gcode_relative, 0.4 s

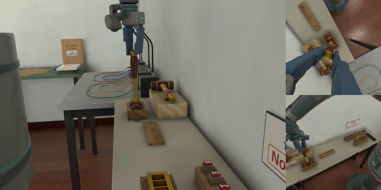R 715 27 1076, -1 1 -100, 22 98 1, 27. Base. Camera -140 -510 1155, 84 48 -24, 49 -87 -3

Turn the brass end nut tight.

G91 G1 X7.7 Y-4.7 Z-0.4 A-0.4 B-0.1 C-35.3 S14.9
